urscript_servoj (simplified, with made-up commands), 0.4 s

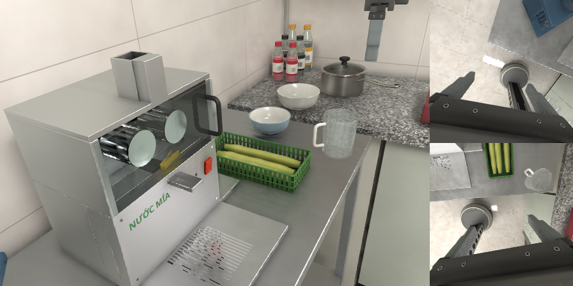R joints -4 121 -1 121 -68 23 127, 345 -531 368, 0 0 -100, 0 -100 0, 110. L joints 143 44 -132 115 -75 32 152, 453 358 432, 0 0 -100, 0 -100 0, 110. Torso joints 879. Camera 333 198 548, 40 -78 -49, -90 -42 -7
right: servoj([-0.0781, 2.1138, -0.0188, 2.1142, -1.1833, 0.4031, 2.2112])
right: rq_move(0)
left: servoj([2.4993, 0.7713, -2.2964, 2.0077, -1.3028, 0.5579, 2.6450])
left: rq_move(0)
set_torso([0.879])

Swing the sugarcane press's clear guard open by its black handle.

right: servoj([-0.0457, 2.0710, -0.0231, 2.1439, -1.1571, 0.3435, 2.2230])
right: rq_move(93)
left: servoj([2.4997, 0.7705, -2.2954, 2.0091, -1.3029, 0.5582, 2.6474])
